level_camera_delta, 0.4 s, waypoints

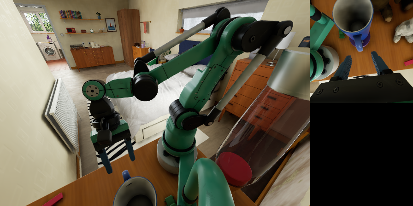R -84 271 145, 20 92 -33, -85 0 -52, 46. Camera 405, 0 56 83, 100 0 0

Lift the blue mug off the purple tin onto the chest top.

R516545474
